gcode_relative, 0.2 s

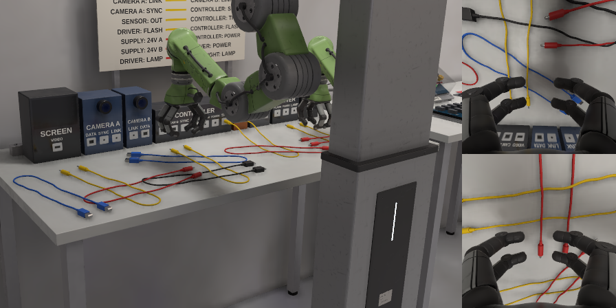R 402 -302 42, 0 1 -100, -99 12 0, 40, tips 18 -28 130, 18 28 130, -18 28 131, -18 -28 130. L 427 194 85, 0 0 -100, 0 100 0, 40, tips 18 28 130, 18 -27 130, -18 -27 130, -18 27 130. Base. Camera -963 1061 551, 76 -57 -30, -59 -80 2

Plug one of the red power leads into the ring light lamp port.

T1 G91 G1 X-1.0 Y-1.0 Z-0.5 A0.0 B0.0 C0.0 S40.1
T2 G91 G1 X0.0 Y0.0 Z0.0 A0.0 B0.0 C0.0 S39.9
